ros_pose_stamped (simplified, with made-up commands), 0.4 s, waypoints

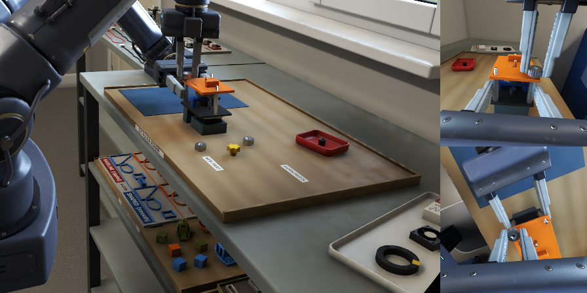R 482 112 125, 0 0 -100, 96 -29 0, 19. L 510 117 80, -1 -99 -13, -100 1 0, 65. Camera 37 -844 405, 45 80 -39, 88 -46 8
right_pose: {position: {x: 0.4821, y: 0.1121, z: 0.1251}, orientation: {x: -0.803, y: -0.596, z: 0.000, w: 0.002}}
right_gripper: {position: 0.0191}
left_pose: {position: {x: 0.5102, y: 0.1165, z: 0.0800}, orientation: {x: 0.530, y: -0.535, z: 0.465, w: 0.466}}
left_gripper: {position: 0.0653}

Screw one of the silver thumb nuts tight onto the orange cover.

right_pose: {position: {x: 0.4828, y: 0.1130, z: 0.1243}, orientation: {x: -0.989, y: -0.150, z: 0.000, w: -0.001}}
right_gripper: {position: 0.0000}
left_pose: {position: {x: 0.5100, y: 0.1164, z: 0.0785}, orientation: {x: 0.531, y: -0.535, z: 0.464, w: 0.465}}
left_gripper: {position: 0.0554}
